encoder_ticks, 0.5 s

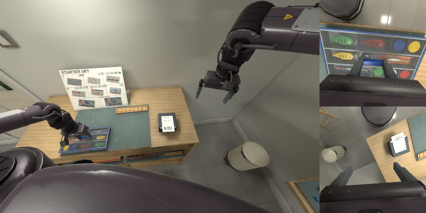R joints 128 27 -119 97 -76 32 156, 496 -127 1188, 0 0 -100, 0 100 0, 110. L joints 74 100 -111 102 -53 -4 110, 269 529 898, 0 0 -100, -34 94 0, 50. Torso joints 849. Base. Camera 127 20 1552, 59 14 -80, 23 -97 0
3501,2351,695,3155,1188,2407,3824,110,2892,3188,788,3207,1439,1998,3294,50,849,0,0,2048

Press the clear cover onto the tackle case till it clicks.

3498,2343,694,3145,1188,2409,3822,110,2878,3163,770,3181,1471,2005,3295,40,849,0,0,2048
